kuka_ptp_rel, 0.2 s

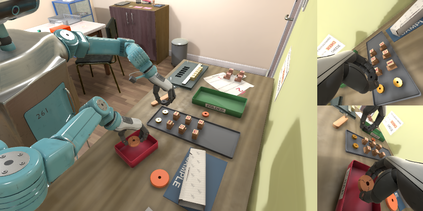R joints 101 19 -105 117 -135 65 -102, 448 31 61, 0 0 -100, 82 57 0, 43, tips 14 16 124, 25 74 125, 6 74 125. L joints 66 56 -56 124 44 -84 59, 517 240 101, 0 0 -100, -100 -1 0, 19, tips 15 -30 124, 24 -63 125, 6 -64 125. Torso joints 219. Base. Camera 679 -411 623, -21 75 -63, 97 25 -3

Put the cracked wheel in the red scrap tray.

R: PTP_REL {A1 -2.74, A2 -0.24, A3 -1.68, A4 -1.54, A5 -3.57, A6 -1.23, A7 0.56}
R: GRIP(27.8)
L: GRIP(4.0)
